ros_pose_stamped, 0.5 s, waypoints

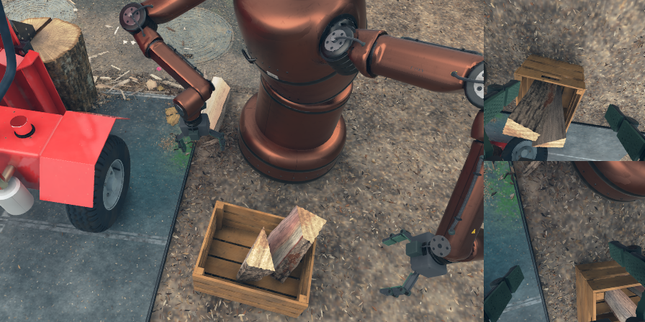R 503 -13 318, -17 8 -98, -76 62 18, 138. L 362 707 443, 21 -29 -93, 80 60 0, 138. Camera 945 672 1416, -40 -42 -82, -79 61 7
right_pose: {position: {x: 0.5033, y: -0.0129, z: 0.3178}, orientation: {x: 0.430, y: -0.898, z: -0.073, w: 0.058}}
right_gripper: {position: 0.1380}
left_pose: {position: {x: 0.3618, y: 0.7074, z: 0.4431}, orientation: {x: 0.439, y: 0.880, z: -0.082, w: 0.162}}
left_gripper: {position: 0.1380}

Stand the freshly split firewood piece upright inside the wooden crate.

right_pose: {position: {x: 0.4206, y: -0.1813, z: 0.2248}, orientation: {x: 0.364, y: -0.901, z: -0.012, w: 0.234}}
left_pose: {position: {x: 0.3619, y: 0.7075, z: 0.4430}, orientation: {x: 0.439, y: 0.880, z: -0.082, w: 0.161}}
